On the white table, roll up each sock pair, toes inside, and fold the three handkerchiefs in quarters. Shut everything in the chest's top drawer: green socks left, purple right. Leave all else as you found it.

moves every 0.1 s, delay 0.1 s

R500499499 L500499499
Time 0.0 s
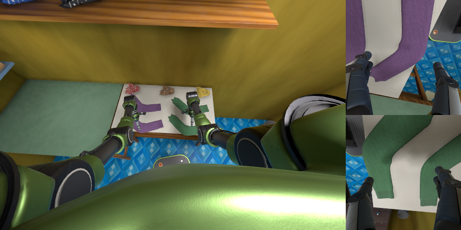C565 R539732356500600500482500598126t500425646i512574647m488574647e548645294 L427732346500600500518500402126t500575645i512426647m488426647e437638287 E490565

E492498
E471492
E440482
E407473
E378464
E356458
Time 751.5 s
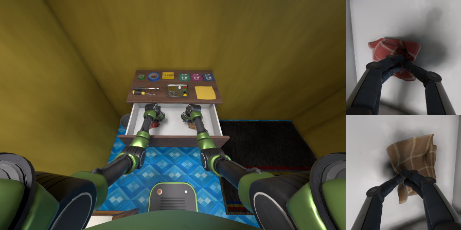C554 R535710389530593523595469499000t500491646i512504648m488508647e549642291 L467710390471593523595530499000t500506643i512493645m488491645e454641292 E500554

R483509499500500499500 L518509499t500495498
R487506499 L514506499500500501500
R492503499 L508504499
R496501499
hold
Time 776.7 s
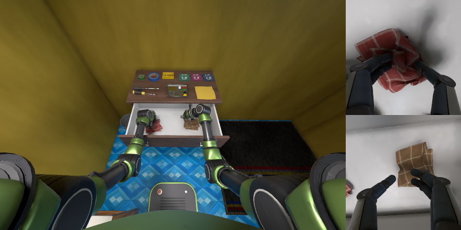C554 R531691386501593538600499500031t500475646i512523646m488523646e554648279 L457715386502600499529500596046t500533645i512470646m488470646e448646284 E500554

hold
Lt500500501
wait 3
L500502498t500501500i500502501m500500501
L499502497t500505500i500497501m500495501
L499502496t500513500i500487501m500487501
L499502496t500517500i500480501m500482500
L499502495i500479501m500483500
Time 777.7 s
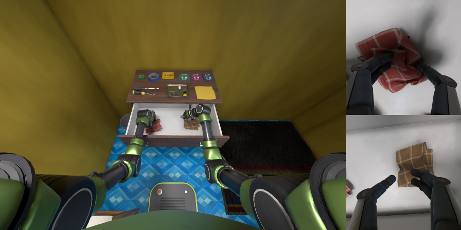C554 R531691385501593538600499500031t500475646i512523646m488523646e554648278 L457715386502600500530500596070t500546646i512461646m488457647e448646283 E500554

L499502495i500482500m500486499
L499502495t500504500i500485499m500491499
L499502495i500486499m500498499
L499502495t500504499i500489499m500501500
Lm500502500
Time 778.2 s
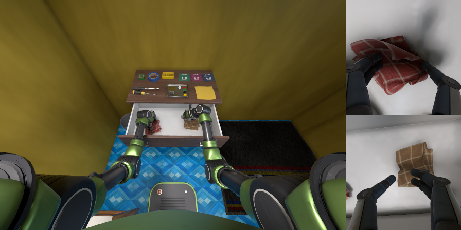C554 R531691385501593538600499500031t500475646i512523646m488523646e554648278 L457715384502600499530500596087t500551645i512445646m488448646e448646282 E500554

L499501496t500503499i500496500m500502500
L499501496i500498501m500502501
L499501496t500502500i500500501
L499501496i500501501
Li500502500m500501500
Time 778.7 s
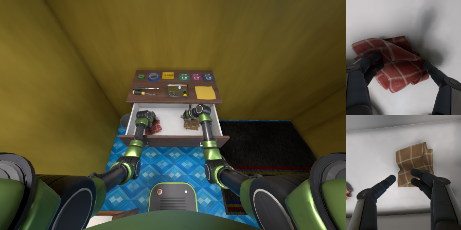C554 R531691385501593538600499500031t500475646i512523646m488523646e554648278 L456715384502600499530500596087t500552645i512445647m488451647e447647281 E500554

Lt500496500m500502500
Lt500492501i500504501m500504500
Lt500491501i500505501m500504500
Lt500495500
Li500504500
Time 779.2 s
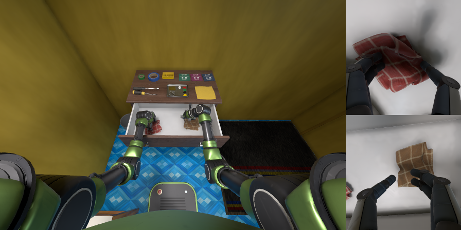C554 R531691385501593538600499500031t500475646i512523646m488523646e554648278 L456715383502600499530500596076t500544646i512448647m488454647e447647281 E500554

Li500504500m500503500
Li500504500
hold
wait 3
L500495499
L500488498
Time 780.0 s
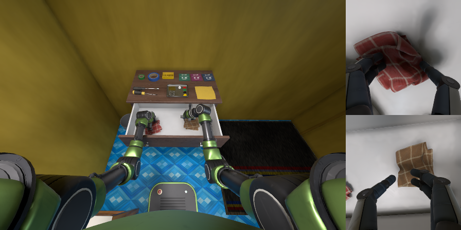C554 R531691385501593538600499500031t500475646i512523646m488523646e554648278 L456714383502600499530500596074t500544645i512450646m488456647e447647281 E500554

L500480498
L500475497t500505500m500496500
L500472496501500501500t500507500i500499500m500494500
L500472495m500494500
L501474495
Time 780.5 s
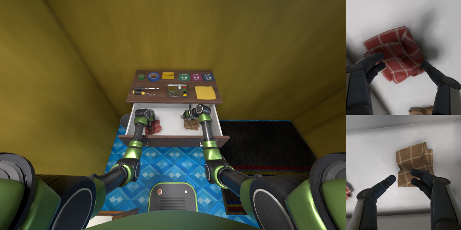C554 R531691385501593538600499500031t500475646i512523646m488523646e554648278 L456706382501600500530499596081t500550645i512451647m488452647e447648278 E500554

L501478495500500501500i500499500
L500485496
L500491497
hold
hold
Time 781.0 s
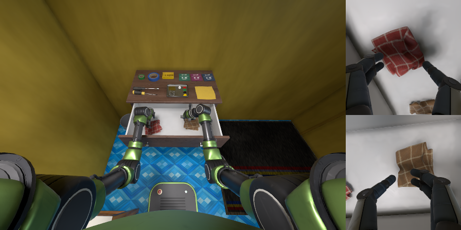C554 R531691385501593538600499500031t500475646i512523646m488523646e554648278 L456700381500600500530500596083t500551645i512450647m488450647e448648277 E500554

hold
L503500501t500495500i500504500m500504500
L507502503t500488500i500512500m500512500
L513504505500499500500t500488500i500512500
L517506506t500488500i500512500m500512500
L519509507500498500500t500498500i500501500m500501500
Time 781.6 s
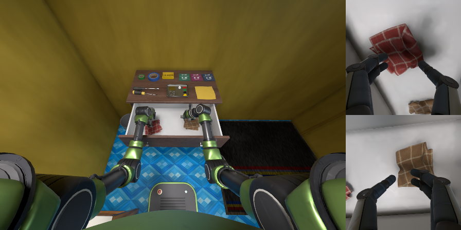C554 R531691385501593538600499500031t500475646i512523646m488523646e555648278 L460701382500600500529500596059t500538645i512462647m488462647e449648279 E500554

L518511507500498500500t500495499i500504499m500504499
L516514506500497499500t500496500i500505500m500505500
L513517505500497499500i500505500m500505500
L508520503t500500501i500500501m500501500
L504521501t500495500i500503500m500503500
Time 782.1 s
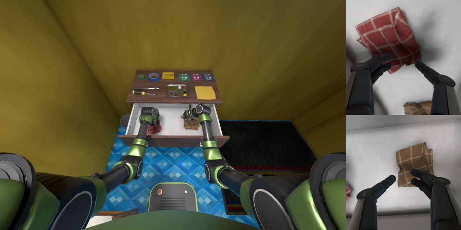C554 R531691385501593538600499500031t500475646i512523646m488523646e554648278 L466708385501600499525500597050t500534646i512467647m488467647e450646282 E500554

L501519500t500499500i500502500m500502500
L500515499t500496499i500504499m500503499
L500509499t500501500i500501500m500501500
hold
hold
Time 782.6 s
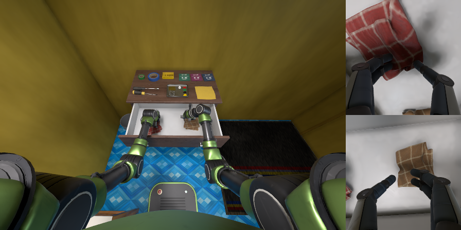C554 R531691385501593538600499500031t500475646i512523646m488523646e554648278 L466713385501600500525500597045t500531645i512469646m488469646e451646283 E500554

L500500499
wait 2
L500500499
L500501499
L500502499
L500502499
L500502499
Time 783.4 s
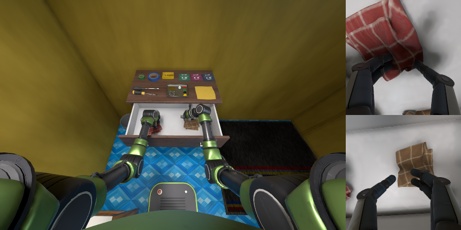C554 R531691385501593538600499500031t500475646i512523646m488523646e554648278 L466714385501600500525500597045t500532645i512469647m488469646e451646283 E500554

L500502499
L500503499
L500503499
L500503499
L500503499
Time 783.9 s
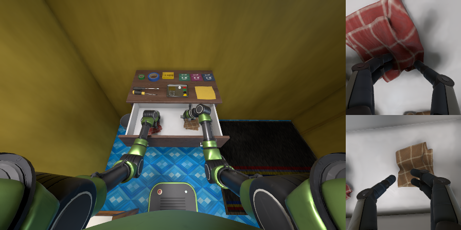C554 R531691385501593538600499500031t500475646i512523646m488523646e554648278 L466715385501600500525500597046t500532645i512469647m488469646e451646283 E500554

L500499499
hold
hold
Lt500501500
hold
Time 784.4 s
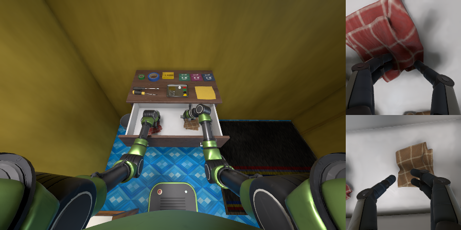C554 R531691385501593538600499500031t500475646i512523646m488523646e554648278 L466715385501600500525500597046t500532645i512469647m488469646e451646283 E500554

hold
L500500500t500504500i500496500m500497500
L501501501t500514500i500486500m500488500
L501501503t500517500i500480499m500485500
L501501503t500516499i500481499m500487500
L501501503t500512499i500485499m500491500
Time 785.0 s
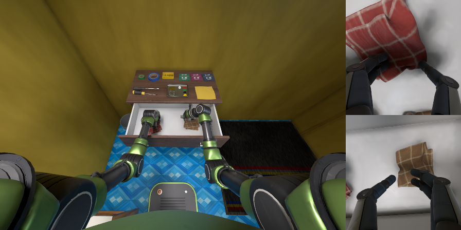C554 R531691385501593538600499500031t500475646i512523646m488523646e554648278 L466715386501600500525500597073t500545645i512453646m488458646e451645284 E500554

L501501503t500509499m500493500
L501500503i500497500m500493500
L501500503t500506500i500505501m500492500
L501500503i500508501
L501500503t500497501i500503501m500502501
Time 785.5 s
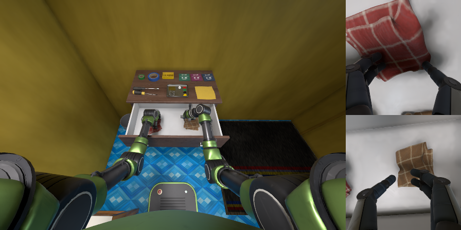C554 R531691385501593538600499500031t500475646i512523646m488523646e554648278 L466715388501600499525500597082t500551645i512449646m488453646e451644286 E500554

L501500503t500491500i500504500m500507500
L501501503t500486500i500506501m500511500
Lt500488499i500508500m500511499
Li500507500m500509500
Lt500496500i500506500m500507500
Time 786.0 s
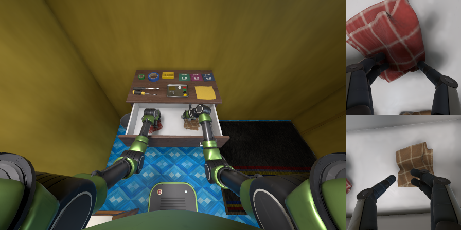C554 R531691385501593538600499500031t500475646i512523646m488523646e554648278 L467715389501600499525501597060t500537645i512455647m488464646e451644288 E500554

Li500505500
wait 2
Li500503500
Li500502500
Lt500501500i500501500m500500501
L499500498t500506501i500498501m500494501
L499500497t500512500i500495500m500488500
L499500496t500512500i500494500m500486500
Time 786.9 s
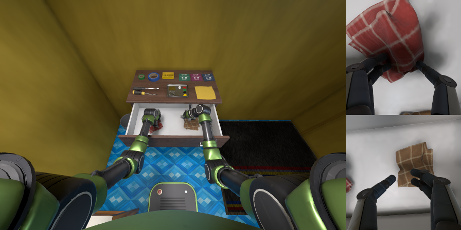C554 R531691385501593538600499500031t500475646i512523646m488523646e554648278 L467715389501600499525500597060t500538646i512458647m488465647e451644287 E500554

L499501495t500511500i500494500m500486500
L499500495t500507500i500495500m500489500
L499500495t500505500m500491500
L499500495
hold
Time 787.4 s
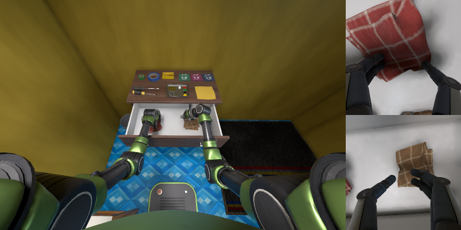C554 R531691385501593538600499500031t500475646i512523646m488523646e554648278 L467715388501600499525500597083t500551646i512451647m488450647e451645286 E500554

Lt500498500i500502500m500501500
Lt500493500i500505500m500505500
Lt500489500i500508500m500508500
Lt500490500i500508500m500508500
Li500507500m500507500
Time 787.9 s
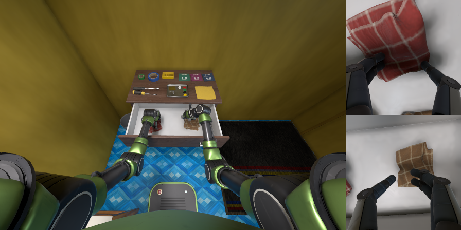C554 R531691385501593538600499500031t500475646i512523646m488523646e554648278 L466715387501600499525500597071t500543646i512456647m488455647e451645285 E500554

Lt500496500i500506500m500506500
Lm500505500
hold
Li500503500m500503500
L499499499
L499495499i500501500m500501500
L500489499t500501500i500498500m500499500
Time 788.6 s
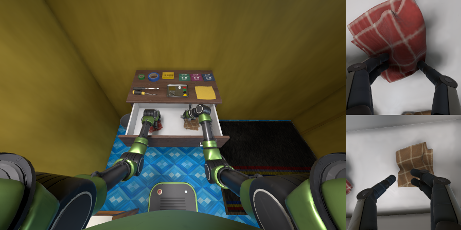C554 R531691385501593538600499500031t500475646i512523646m488523646e554648278 L466715387501600499525500597059t500539646i512463647m488462647e451645285 E500554

L500480499501501500500t500503500i500497500m500498500
L500473498501502501500
L498470495501505502500
L497470494501508503500
L494471492502510504500
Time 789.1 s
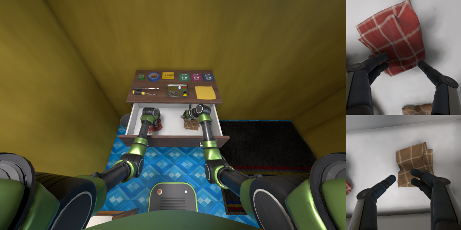C554 R531691385501593538600499500031t500475646i512523646m488523646e554648278 L466705386500600501530500596064t500541646i512460647m488460647e451646283 E500554

L492472491502510505500
L489473488502510505500
L488475487501510504500
L489479488501508503500
L490484490501506503500
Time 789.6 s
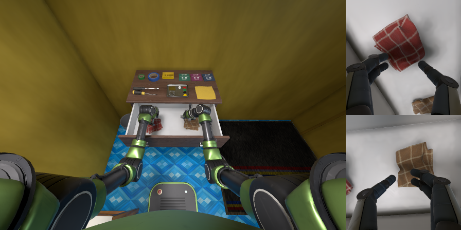C554 R531691385501593538600499500031t500475646i512523646m488523646e554648278 L462696382494600503542499591064t500541646i512460647m488460647e449648278 E500554

L494490493501504502500
hold
L499497499500501500500
hold
hold
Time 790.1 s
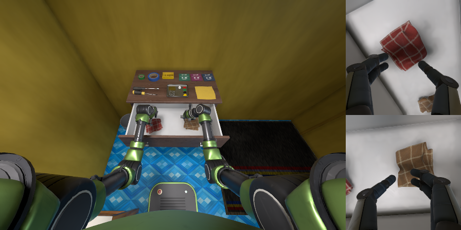C554 R531691385501593538600499500031t500475646i512523646m488523646e554648278 L460693381492600505546499589064t500541646i512460647m488460647e449648277 E500554

hold
hold
L500502501500499500500
L499506503500498499500
L499511506499496498500
L498515508499495497500
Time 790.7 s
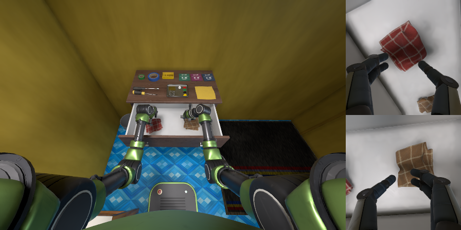C554 R531691385501593538600499500031t500475646i512523646m488523646e554648278 L460694382493600504544499590064t500541646i512460647m488460647e449648278 E500554

L498518509498494497500
L498520508498493496500
L498520507498493496500
L498521506499493496500
L498522504499493496500
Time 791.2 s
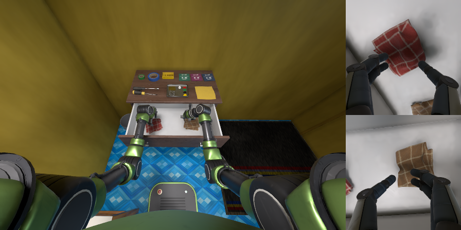C554 R531691385501593538600499500031t500475646i512523646m488523646e554648278 L459702385498600501536500593064t500541646i512460647m488460647e449646282 E500554

L498522503499493497500
L499522501499495498500
L500521500
L500518499500499499500
L500514499
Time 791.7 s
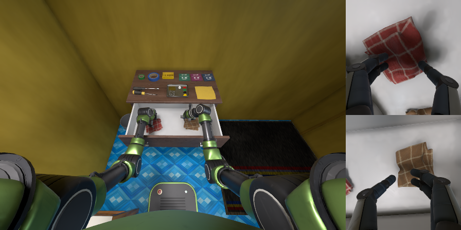C554 R531691385501593538600499500031t500475646i512523646m488523646e554648278 L459711386501600499530501595064t500541646i512460647m488460647e448646284 E500554

L500508499
hold
hold
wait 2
L500500499
L500501499
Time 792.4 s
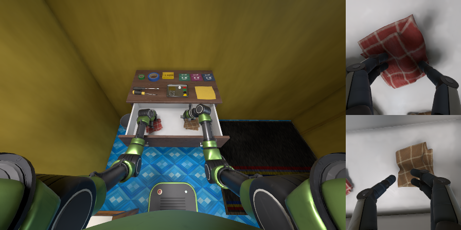C554 R531691385501593538600499500031t500475646i512523646m488523646e554648278 L459713386502600499530500595064t500541646i512460647m488460647e448646284 E500554

L500502499
L500502499
L500502499
L500503499
hold
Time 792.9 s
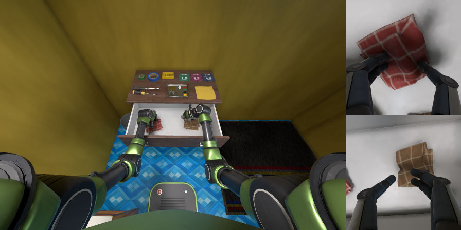C554 R531691385501593538600499500031t500475646i512523646m488523646e554648278 L459715386502600499530500596064t500541646i512460647m488460647e448646284 E500554

L500503499
L500503499
L500503499
L500499499
hold
hold
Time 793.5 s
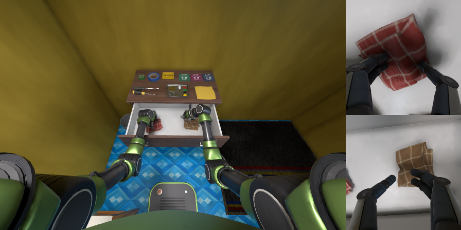C554 R531691385501593538600499500031t500475646i512523646m488523646e554648278 L459715386502600499530500595064t500541646i512460646m488460646e448645285 E500554

hold
hold
hold
L500500501
L501501503
L501501506500501500500i500500501
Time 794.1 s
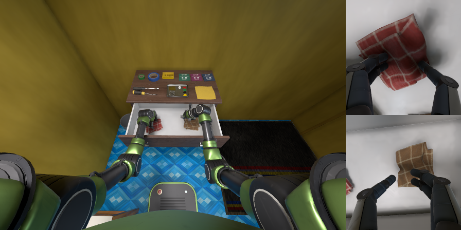C554 R531691385501593538600499500031t500475646i512523646m488523646e554648278 L459715386502600499530500596064t500541646i512460646m488460646e448645285 E500554

L502501509
L502501512501502500500
L502501513501502500500
L502501513501503500500i500503500
L502501513
